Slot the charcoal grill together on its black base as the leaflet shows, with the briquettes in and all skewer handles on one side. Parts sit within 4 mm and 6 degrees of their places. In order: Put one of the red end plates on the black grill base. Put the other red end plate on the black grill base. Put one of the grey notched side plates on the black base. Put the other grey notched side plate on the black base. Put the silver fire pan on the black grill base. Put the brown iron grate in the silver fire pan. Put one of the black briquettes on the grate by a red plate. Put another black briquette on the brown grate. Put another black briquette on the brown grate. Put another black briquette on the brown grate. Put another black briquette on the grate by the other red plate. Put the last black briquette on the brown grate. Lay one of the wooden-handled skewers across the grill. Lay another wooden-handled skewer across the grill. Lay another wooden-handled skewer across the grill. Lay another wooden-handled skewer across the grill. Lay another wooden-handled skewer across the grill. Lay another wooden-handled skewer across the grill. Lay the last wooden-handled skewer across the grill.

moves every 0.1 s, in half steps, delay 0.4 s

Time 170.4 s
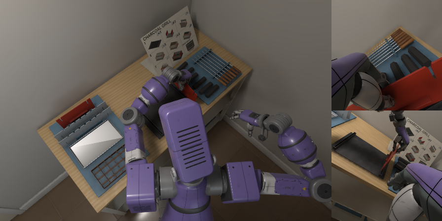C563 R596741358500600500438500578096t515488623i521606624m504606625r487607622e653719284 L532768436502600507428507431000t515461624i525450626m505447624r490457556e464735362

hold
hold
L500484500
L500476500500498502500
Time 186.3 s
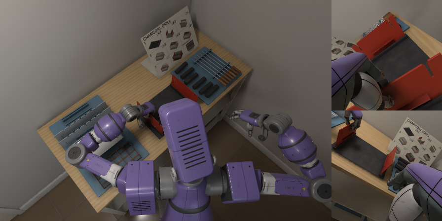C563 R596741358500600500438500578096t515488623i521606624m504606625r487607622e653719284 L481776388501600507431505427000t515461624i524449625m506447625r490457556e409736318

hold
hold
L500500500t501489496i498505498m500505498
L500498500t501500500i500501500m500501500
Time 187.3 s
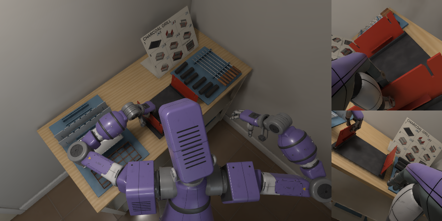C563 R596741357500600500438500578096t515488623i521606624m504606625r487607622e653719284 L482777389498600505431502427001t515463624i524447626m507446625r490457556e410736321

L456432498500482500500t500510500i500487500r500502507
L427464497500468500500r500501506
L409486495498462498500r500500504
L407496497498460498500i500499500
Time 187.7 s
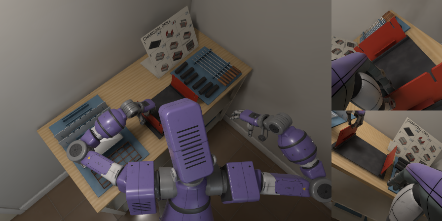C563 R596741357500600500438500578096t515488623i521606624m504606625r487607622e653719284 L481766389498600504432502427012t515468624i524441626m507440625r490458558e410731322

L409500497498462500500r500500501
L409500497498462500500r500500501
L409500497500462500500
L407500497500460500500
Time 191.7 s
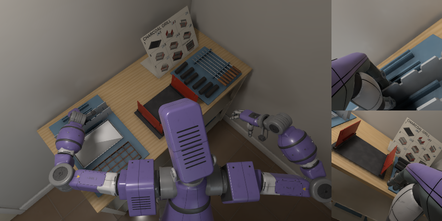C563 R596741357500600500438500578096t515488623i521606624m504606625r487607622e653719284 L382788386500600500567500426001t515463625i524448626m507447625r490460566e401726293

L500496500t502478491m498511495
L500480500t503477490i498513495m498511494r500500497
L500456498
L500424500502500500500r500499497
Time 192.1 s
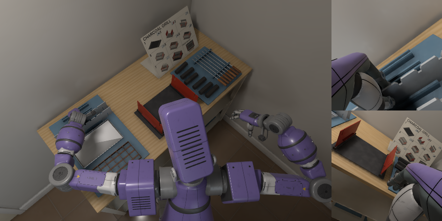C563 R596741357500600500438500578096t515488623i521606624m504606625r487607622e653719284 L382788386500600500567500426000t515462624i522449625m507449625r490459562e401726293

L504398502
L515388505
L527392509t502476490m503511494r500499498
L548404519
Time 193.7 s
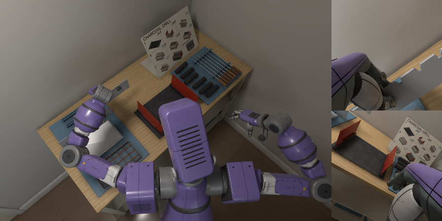C563 R596741358500600500438500578096t515488623i521606624m504606625r487607622e653719284 L424750402499600502567502426000t516463624i527452625m507450625r490457556e410729322

L600494538502500500500t504475489i494508496m497512493e563500572
L602494540m498514492e565488568
L602494538e562466560
L600494538502498502500e566456556
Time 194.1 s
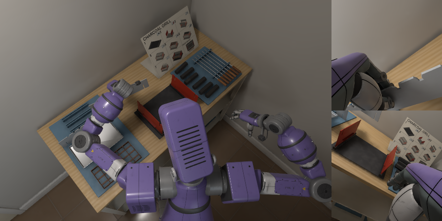C563 R596740358500600500438500578096t515488623i521606624m504606625r487607622e653719284 L446750410498600502567503426000t513463624i525453624m507448626r490457556e420730338

L600494538e571456551
L596494537t504476490m498510494e577468547
L592494535e578480540
L575494529e567490531
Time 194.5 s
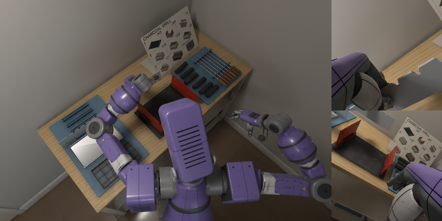C563 R596741358500600500438500578096t515488623i521606624m504606625r487607622e653719284 L467750418498600503567504426000t513462624i521450625m507449625r490457556e434725351

L552496519502500500500m501512493e544494518
L527496507
L508494501
Lm500510494
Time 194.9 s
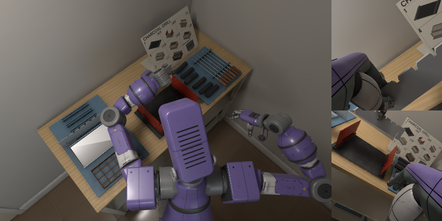C563 R596741358500600500438500578096t515488623i521606624m504606625r487607622e653719284 L487750426497600503568504427000t513462624i521450625m503450625r490457556e450720359

L500496500
hold
L500498500500502502500
L502506502499504506500
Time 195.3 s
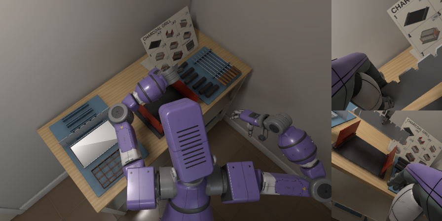C563 R596741358500600500438500578096t515488623i521606624m504606625r487607622e653719284 L492749427497600504568505427000t514462624i521450625m506450625r490457556e453720360

L505516506499504508500
L507524507499504510500
L505528506499504508500
L502526502
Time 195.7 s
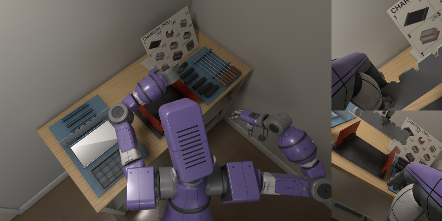C563 R596741358500600500438500578096t515488623i521606624m504606625r487607622e653719284 L492750428496600504567506426000t514462624i521450625m508450625r490457556e454720361

L500522500
L500512500
hold
hold
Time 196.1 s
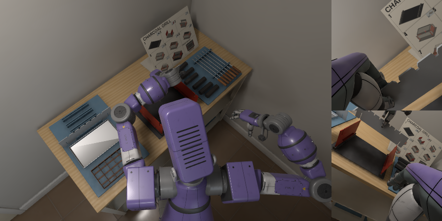C563 R596741358500600500438500578096t515488623i521606624m504606625r487607622e653719284 L493756429490599503565509424000t514462624i521450625m508450625r490457556e456723361

hold
L500514498
L500532498500500502500i500511496m497511494
L500540498
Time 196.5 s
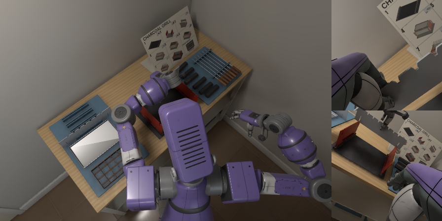C563 R596741358500600500438500578096t515488623i521606624m504606625r487607622e653719284 L493758429490599503565509424000t514462624i521450625m508450625r490457556e456724361

L502536498
L500530496500498500500i497510496m496512493e498512498
L498528496e498510498
L498528496500500500500e496512496
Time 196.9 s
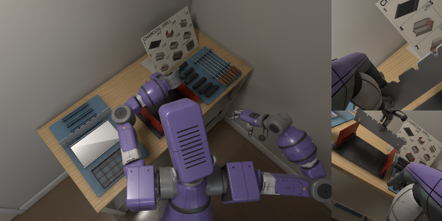C563 R596741358500600500438500578096t515488623i521606624m504606625r487607622e653719284 L492763429489599503565509424000t515462624i523450626m508450625r490457556e455727361

L498534496e496516496
L498532496
L498524496
L500512498
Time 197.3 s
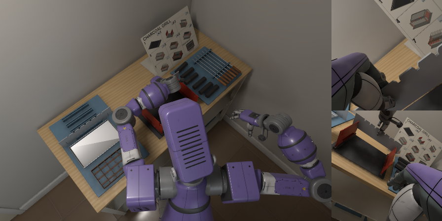C563 R596741358500600500438500578096t515488623i521606624m504606625r487607622e653719284 L492770429489599503565510425000t515462624i524450626m508450625r490457556e455730360

hold
hold
hold
hold
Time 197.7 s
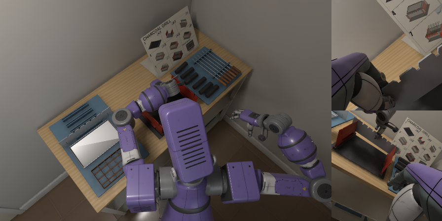C563 R596741358500600500438500578096t515488623i521606624m504606625r487607622e653719284 L492777428489599503565510425000t515462624i524450626m508450625r490457556e454733360

Ri501500500r500492501
Ri502500500m501500500r500462496
Rm502500500r502437471
Ri502500500m502500500r502447450 Lt503476490m496513492
Rr503473454
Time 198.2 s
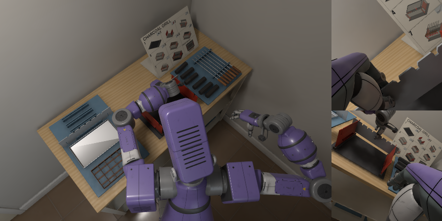C563 R596741357500600500438500578096t515488623i521606624m504606625r487605622e653719284 L492777428489599503565510425000t515462624i524450626m508450625r490457556e454733360

Rr501495473
Rr500500491
Rr500501495
R493502509500502500500t500505501i500492501m500494500 L500502498t501487496i499505498m498507496
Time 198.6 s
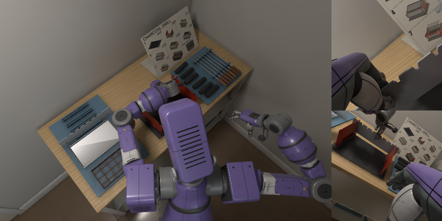C563 R596741357500600500438500578096t515488623i524605624m506606625r490540577e653719284 L492777428489599503565510425000t515462624i524450626m508450625r490457556e454733360

R478506522500504500500t500511501i500486501m500489500 Lt500500499i500501500m500501500
R460512542500508500500t500511501i500486500m500488500 L500500500t500501500i500499500m500499500
R442516562500514500500t500512500i500489500m500488500 Lt500501500i500499500m500498500
R429520577500518500500t500512500i500488500m500488500 L500488500t500501500i500496500m500498499
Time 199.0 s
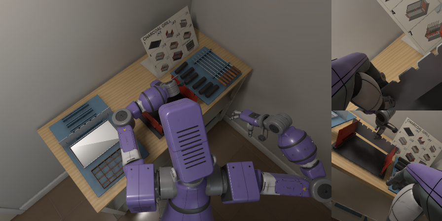C563 R595741358500600500438500579096t515489623i524603625m506605625r490540566e653719285 L492777428489599503565510425000t515463624i524450626m508450625r490457556e454733360

R424520584502518500500t500513500i500487500m500488500 L500470500t500502500m500498499
R424520584502518500500t500513500i500488500m500488500 L495446490500504500500t500508500i499489499m500489500r500502504
R424522582502518500500t500511500i500488500m500488500e452510625 L485430471500512498500t500513500i500486500m500484500r500501505
R420522584500520500500t500510500i500495500m500488500e444508620 L473430446500524498500t500511500i499487500m499486501r500501505
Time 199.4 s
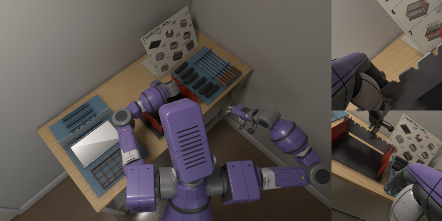C563 R585744370500600499445501584068t515504624i524586625m506589625r490540566e653719304 L492776428489599503565509425002t515465624i525447626m508448625r490457556e454733360

R418520585502520500500t500508500i500496500m500495500e435502611 L461444428498532498500t500505500r500501505
R420522584502518500500t500503500m500496500e426504602 L455462416498538496500t500499500m499497500r500501505
R424522584502518500500t500503500i500498500 L455470414498540496500t500499500m499499500r500501504
R424522584502518500500t500503499i500497499m500496499 L455474410496540496500t500499500e408486423
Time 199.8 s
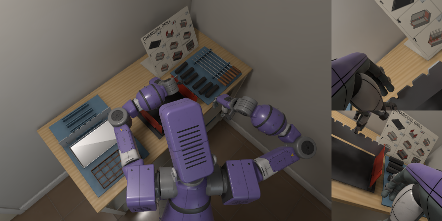C563 R569748387500600499456501590039t515519624i524571625m506574625r490540566e644721331 L489763422490599504558509419028t515476624i524434626m508433625r490458560e446727357

R424522584502518500500t500501500i500499500m500499500 L455476412496538496500e415486416
R424522584502518500500t500501500 L455476414496538496500e418490408
R424522584500520500500 L455478414496540496500e428486399
R422522586500520500500i500501500 L455476412496540496500
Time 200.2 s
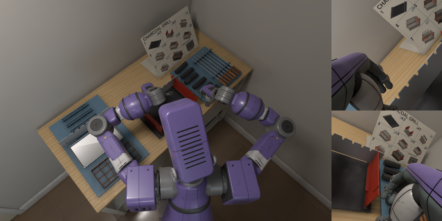C563 R553753405500600499468501595030t515524624i524569625m506569625r490540566e628722350 L480756405493600506534508406030t515476624i523431626m507430625r490460566e426725344

R422520586502518500500 L455474412496540496500
R424524584502518498500 L455478410496540498500
R428520582502518498500 L457476414496540498500
R439518570502516500500 L457476414494540497500
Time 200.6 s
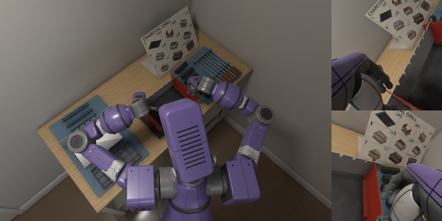C563 R537757422499600499481501598030t515524624i524569625m506569625r490540566e608723364 L471751387496600505507506400030t515476624i523431626m506430625r490460566e410722323

R453514555502512500500 L455476414494540497500
R471510535502508500500 L457474414496540498500
R489502515 L460476418496538498500
L465478429496532498500e511502408
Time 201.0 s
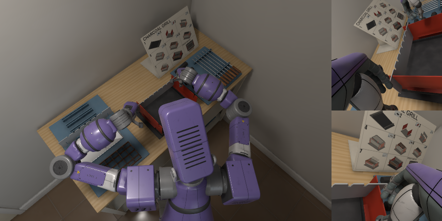C563 R522762438500600498493502600030t515524624i524570625m506569625r490540566e584724370 L461746369498600503479503402030t515476624i523431626m506430625r490460566e401720297

L473482446496526498500e509506433
L483490468498516498500
L491496487
hold
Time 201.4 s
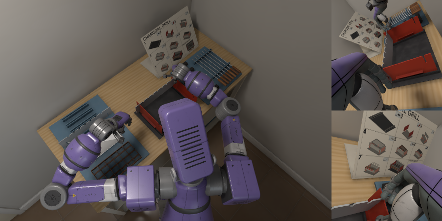C563 R518763443500600499496501600030t515524624i524570625m506569625r490540566e577724371 L453742352499600501454501411030t515476624i523431626m506430625r490460566e402718273

L500500500
hold
B499501504
B498504516
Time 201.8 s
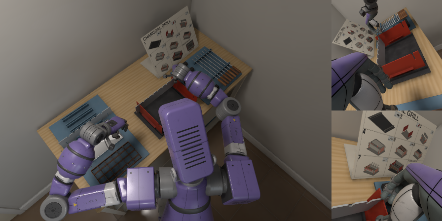C563 R518763443500600499496501600030t515524624i524570625m506569625r490540566e577724371 L451740348500600501448500415030t515476624i523431626m506430625r490460566e403718267

B495508533
B492512550
B490514561
L498500496500502500500 B489516568
R500500500 B489516570
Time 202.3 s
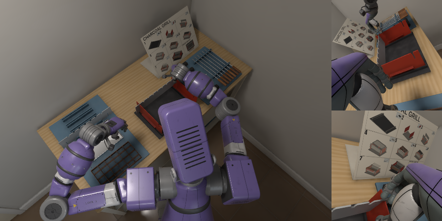C563 R513763442500600499494501600030t515524624i524570625m506569625r490540566e571724372 L448740345500600500451500413030t515476624i523431626m506430625r490460566e402718261

L500500500 B490516565
R500500500 B492513554
B494510540
B496505524
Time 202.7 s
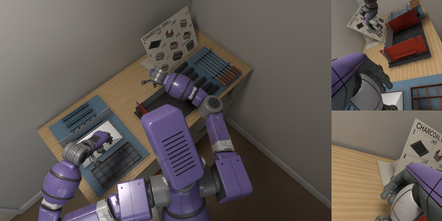C563 R477763432500600499476501597030t515524624i524570625m506569625r490540566e546724373 L430740325500600500466500406030t515476624i523431626m506430625r490460566e401718232

B498502511
B499504515
B499509530
B497514549
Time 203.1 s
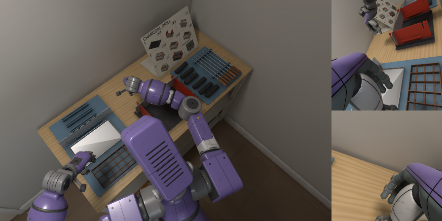C563 R449763419501600499462501592030t515524624i524570625m506569625r490540566e529724371 L419740306500600500480500402030t515476624i523431626m506430625r490460566e403718213

B496518562
B495520568
B495520570
B495518564
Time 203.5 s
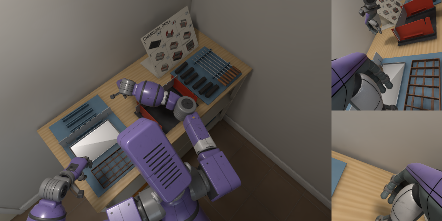C563 R438763413500600499456501590030t515524624i524570625m506569625r490540566e518724370 L415740299500600500487500401030t515476624i523431626m506430625r490460566e404718202

B496515553
B497511539
B499506522
hold
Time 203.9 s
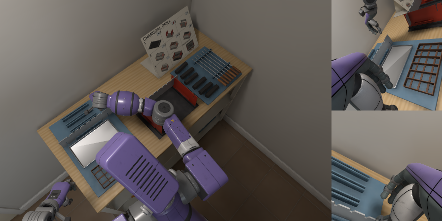C563 R403763389501600499440501580030t515524624i524570625m506569625r490540566e491724363 L403740272500600500506500400030t515476624i523431626m506430625r490460566e412718176

hold
hold
hold
hold
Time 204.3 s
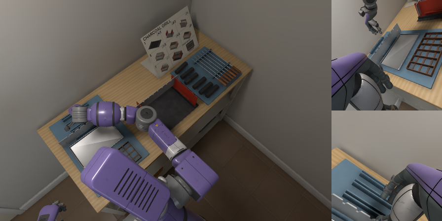C563 R388763374501600500432501573030t515524624i524570625m506569625r490540566e480724358 L399740258500600500516500401030t515476624i523431626m506430625r490460566e416718166

hold
hold
R502516502t500503500i500497500m500497500
R504534504t500504500i500495500m500495500
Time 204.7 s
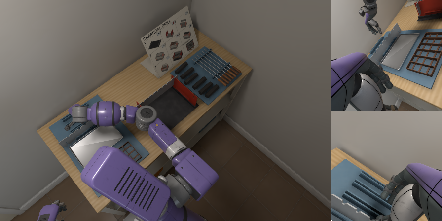C563 R389763375501600500432501574030t515524624i524570625m506569625r490540566e481724359 L400740259500600500516500401030t515476624i523431626m506430625r490460566e416718167

R505558508500502500500t500504500i500495500m500495500
R505572510t500504500i500495500m500495500
R505580506t500504500i500495500m500495500
R502576502t500504500i500495500m500495500
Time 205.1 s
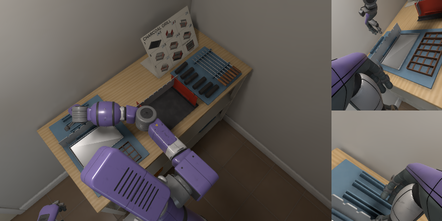C563 R389765375501600499432501573027t515526624i524568625m506568625r490540566e481726359 L400740259500600500516500401030t515476624i523431626m506430625r490460566e416718167

R500562500t500504500i500495500m500495500
R500544500t500504500i500495500m500495500e502516498
R500522500t500504500i500495500m500495500
Rt500504500i500494500m500495500
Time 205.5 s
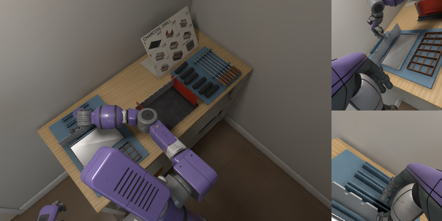C563 R390779376501600499433501574015t515531624i524562625m506561626r490540566e482734359 L400740259500600500516500401030t515476624i523431626m506430625r490460566e416718167

R500500500t500504500i500494500m500495500
Rt499504500
Rt500501500i499498499m500499499
Rt501509497i498495498m500496497r500500499
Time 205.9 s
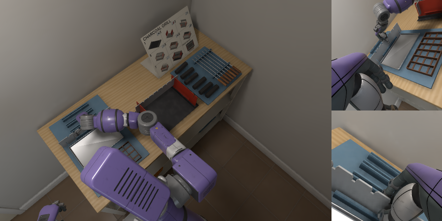C563 R390787376501600499433501574005t516536624i524556626m506555626r490540566e483736358 L400740259500600500516500401030t515476624i523431626m506430625r490460566e416718167

Rt502517493i497492496m500492495r500500497
Rt502521491i497490496m499490495
R500496500t502521491i497489495m499490495r500500497
R500478500t502522490i497488495m499489494r500500497
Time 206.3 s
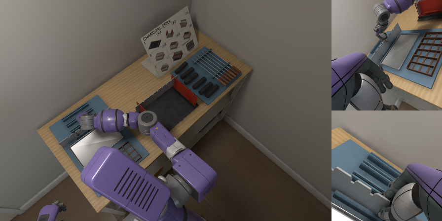C563 R390787376500600499433501574001t515537625i524552626m506553626r490540566e483736358 L400740259500600500516500401030t515476624i523431626m506430625r490460566e416718167

R500454502m499489494
R498418500r500500497
R502396500
R508380499r500501497e505440510
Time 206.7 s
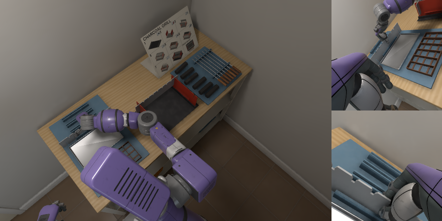C563 R390787376501600499433501574000t515539624i523552625m506552625r490540562e483736358 L400740259500600500516500401030t515476624i523431626m506430625r490460566e416718167

R518380502e513438513
R539390506502500502500e528450523
R561408510i498487494r500501498e552460535
R586428516e575472545
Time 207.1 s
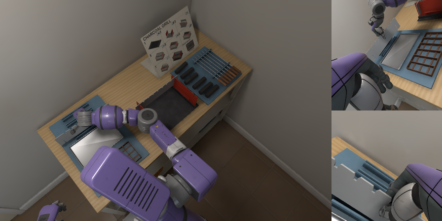C563 R390771377500600500433501574000t515540623i522552626m506552625r490541559e483727360 L400740259500600500516500401030t515476624i523431626m506430625r490460566e416718167

R602452518e591486547
R610476517e601500544
R612490519500500500500e604506538
R614496519e610508531
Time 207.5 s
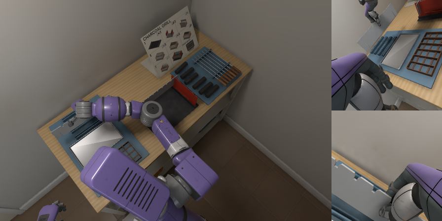C563 R400750378499600501433499574000t515540623i523552626m506552625r490542556e493718367 L399740259500600500516500401030t515476624i523431626m506430625r490460566e416718167

R614498519e613506523
R616498519500498500500
R614498519
R616500519
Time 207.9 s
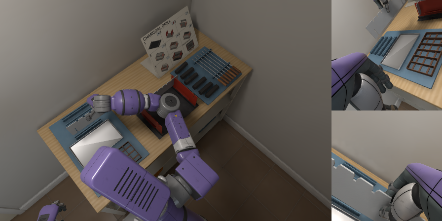C563 R422746382499600501433498574000t515539624i523552625m506552625r490542556e515719375 L400740259500600500516500401030t515476624i523431626m506430625r490460566e416718167

R612498517
R612496519500500500500
R614498519
R612498517500500500500
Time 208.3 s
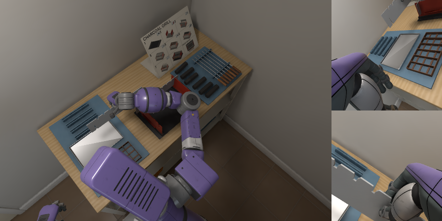C563 R446746385498600502432497573000t515540624i523552625m506552625r490542556e539721376 L400740259500600500516500401030t515476624i523431626m506430625r490460566e416718167

R612496517
R614496519502500500500
R612496519
R614496517
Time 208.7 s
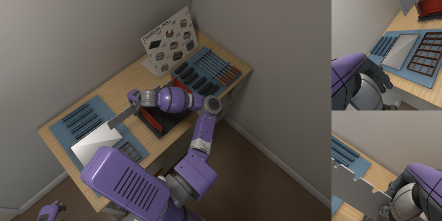C563 R470746389498600502432497573000t515540624i523552625m506552625r490542556e563721369 L400740259500600500516500401030t515476624i523431626m506430625r490460566e416718167

R612496517500500500500e588490417
R610500517e576496416
R604504518500500502500e562500419
R580510512
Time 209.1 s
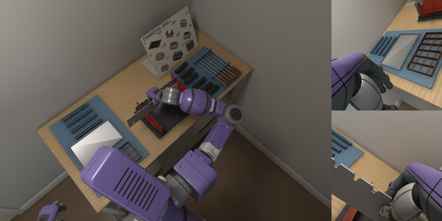C563 R493746392497600503432496573000t515540624i523552625m506552625r490542556e585718354 L400740259500600500516500401030t515476624i523431626m506430625r490460566e416718167

R555514509
R524508504t502521491i498489495r500501500
R508500501500500498500
R500496500
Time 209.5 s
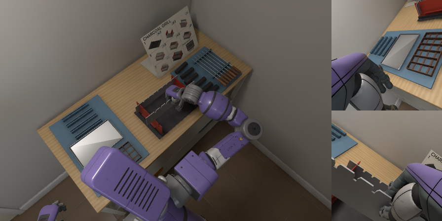C563 R516747396496600504432495573000t515539624i523552625m506552625r490542556e598718337 L400740259500600500516500401030t515476624i523431626m506430625r490460566e416718167

hold
R498498500
R498508498504500504500
R498520496507498505500
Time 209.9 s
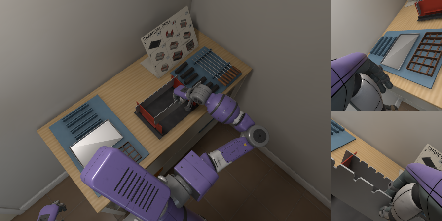C563 R521749396497600504432495573000t515539624i524552625m506552625r490543556e599718335 L400740259500600500516500401030t515476624i523431626m506430625r490460566e416718167

R497528494507498505500
R498528496507500505500
R498528496
R500522498
